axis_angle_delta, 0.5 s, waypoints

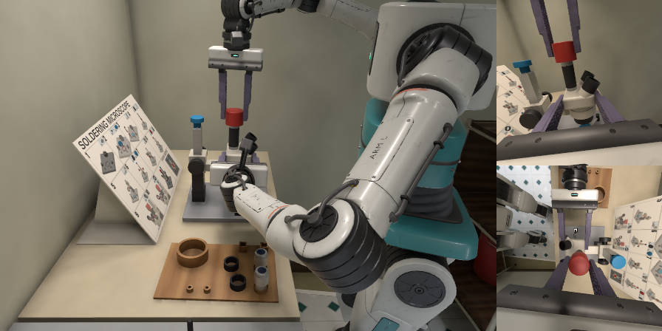R 458 11 274, 1 1 -100, 98 21 2, 47. L 437 28 163, 33 -93 -14, -94 -33 -2, 70. Base. Camera 164 805 535, 27 -86 -43, -95 -32 3

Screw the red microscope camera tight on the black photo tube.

right position: 0.0 0.0 0.0; rotation: 0.02 0.00 -1.00 60.5; gripper: 3.7
left position: 0.0 0.0 0.0; rotation: -0.26 0.51 0.82 0.3; gripper: 6.0
